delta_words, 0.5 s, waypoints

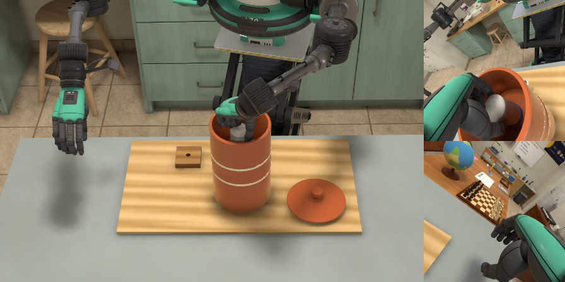R -373 1177 1261, -1 98 -21, -3 -21 -98, 50, tips 15 14 124, 21 79 125, 4 79 125, -12 80 121, -28 82 109. L 17 1164 1266, -1 100 0, 53 1 -85, 29, tips 15 -16 124, 15 -76 126, 6 -44 64, -10 -42 58, -22 -42 52. Base. Camera 1398, -3 68 73, 100 4 0

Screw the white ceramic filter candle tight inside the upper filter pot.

R right 1 close 1t500501500i500500500m500500500r500500500l500500501 L right 2 cw 1 tipright 1 close 15t500496500i500504499m500500500r500499499l500500499 B500500500
